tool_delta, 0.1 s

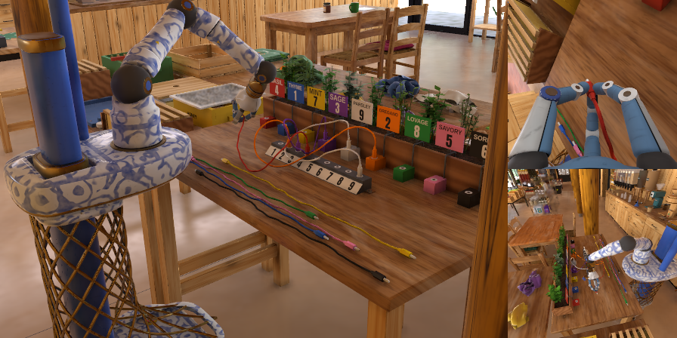R -83 607 1965, -41 77 49, 50 64 -59, 7, tips 0 -14 145, 8 5 145, -10 5 145. Base. Camera 1505, -2 38 93, 100 4 0

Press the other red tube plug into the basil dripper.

R500500500500500500512t500521487i472486477m530485476 B500500500
